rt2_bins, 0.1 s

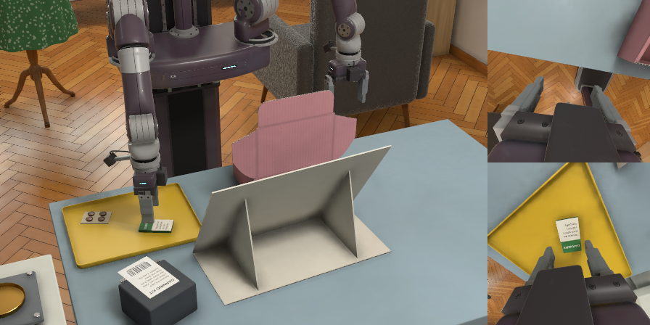R 520 -268 54, 0 -1 -100, 92 -39 0, 61. L 309 364 129, 0 0 -100, 0 -100 0, 94. Base. Camera 1915 -528 1044, -80 29 -52, 35 94 -2

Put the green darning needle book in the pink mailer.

0 129 128 121 128 126 128 89 128 128 128 128 128 128 0 128 128 128
